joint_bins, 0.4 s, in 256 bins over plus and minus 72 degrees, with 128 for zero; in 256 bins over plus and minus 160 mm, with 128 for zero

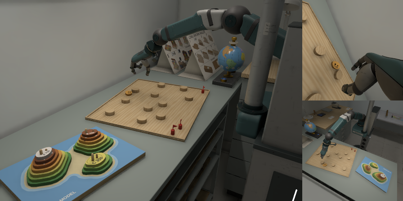R joints -81 60 53 25 -32, 191 770 130, 34 10 -94, -27 96 0, 34, tips 15 13 124, 15 81 126, 7 44 74. Torso joints 598. Base. Camera -857 45 541, 77 49 -40, 54 -84 3

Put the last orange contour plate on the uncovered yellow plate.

128 128 128 128 128 90 128 128 128 128 128 128 128 128 128 128 215 135 144
